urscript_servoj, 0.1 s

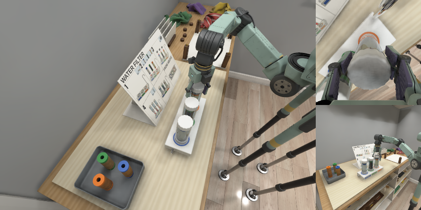R joints 16 112 -71 109 -63 99 126, 528 293 158, 0 0 -100, -45 -89 0, 69. Torso joints 614. Base. Camera 361 744 685, 39 -44 -81, -77 -64 -2
servoj([0.2829, 1.9562, -1.2369, 1.9027, -1.0911, 1.7355, 2.1975])
rq_move(108)
set_torso([0.614])
set_base([0.000, 0.000, 0.0000])

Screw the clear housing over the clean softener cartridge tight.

servoj([0.2474, 1.8710, -1.1802, 1.9006, -1.1467, 1.8216, 1.7067])
set_torso([0.613])
